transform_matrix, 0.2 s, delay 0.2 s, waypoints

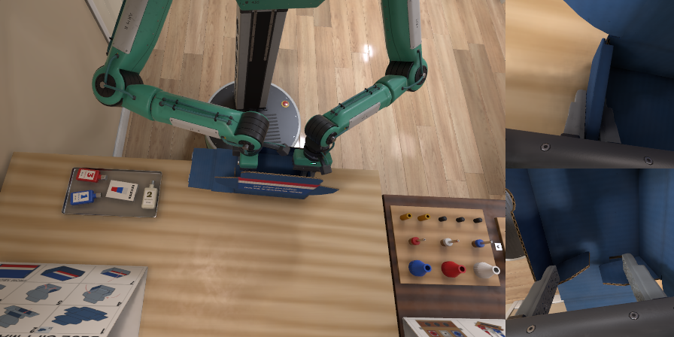R 507 -131 947, 0 0 -100, 99 -16 0, 74. L 575 54 879, 46 -10 -88, -19 -98 1, 10. Base. Camera 821 -217 1791, -32 11 -94, 13 99 7
right matrix: 0.157 0.988 -0.002 0.507 0.988 -0.157 0.003 -0.131 0.002 -0.002 -1.000 0.947; gripper: 0.074
left matrix: 0.869 -0.185 0.458 0.575 -0.158 -0.983 -0.096 0.054 0.468 0.011 -0.884 0.879; gripper: 0.010
base: 0.000 0.000 0.000

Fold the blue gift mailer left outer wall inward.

right matrix: 0.539 0.825 0.169 0.472 0.838 -0.545 -0.015 -0.190 0.080 0.150 -0.985 0.956; gripper: 0.024
left matrix: 0.853 -0.203 0.480 0.576 -0.172 -0.979 -0.107 0.054 0.492 0.008 -0.870 0.882; gripper: 0.000
base: 0.000 0.000 -0.001
